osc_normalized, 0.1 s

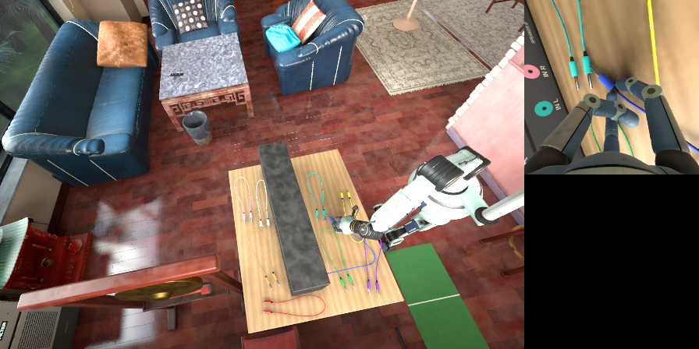R 562 44 20, 29 -53 -80, -39 69 -60, 23, tips 0 28 102, 14 8 147, -13 7 147. Base. Camera 918 402 1254, -2 -51 -86, -98 20 -9

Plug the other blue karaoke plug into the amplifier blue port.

[0.000, 0.000, 0.000, 0.000, 0.000, 0.000, 0.67, 0.000, 0.000, 0.000, 0.000, 0.000, 0.000, 0.000, 0.000, 0.000, 0.000, 0.000, 0.000]
